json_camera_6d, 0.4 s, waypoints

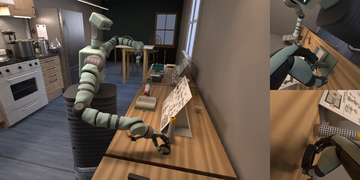R 154 302 777, 51 84 -17, 67 -26 70, 50, tips 12 10 105, 21 75 105, 4 70 105. L 47 -235 1457, 20 93 31, 28 -36 89, 45, tips 13 -10 104, 20 -68 106, 6 -68 105. Base. Camera 598, 2 -93 -37
{"right": {"position": [0.154, 0.302, 0.777], "rotation": [-0.544, 0.467, 0.697, 0.666, -0.265, 0.697], "gripper": 0.050, "thumb": [0.012, 0.010, 0.105], "index": [0.021, 0.075, 0.105], "middle": [0.004, 0.070, 0.105]}, "left": {"position": [0.047, -0.235, 1.457], "rotation": [-0.938, 0.096, 0.333, 0.280, -0.356, 0.891], "gripper": 0.045, "thumb": [0.013, -0.010, 0.104], "index": [0.020, -0.068, 0.106], "middle": [0.006, -0.068, 0.105]}, "base": [0.000, 0.000, 0.000]}

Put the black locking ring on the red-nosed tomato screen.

{"right": {"position": [0.154, 0.271, 0.765], "rotation": [-0.544, 0.468, 0.697, 0.666, -0.264, 0.697], "gripper": 0.037, "thumb": [0.014, 0.015, 0.104], "index": [0.019, 0.068, 0.105], "middle": [0.005, 0.069, 0.105]}, "left": {"position": [0.047, -0.235, 1.457], "rotation": [-0.938, 0.096, 0.332, 0.280, -0.355, 0.892], "gripper": 0.045, "thumb": [0.012, -0.010, 0.104], "index": [0.020, -0.068, 0.105], "middle": [0.005, -0.068, 0.105]}, "base": [0.000, 0.000, 0.000]}
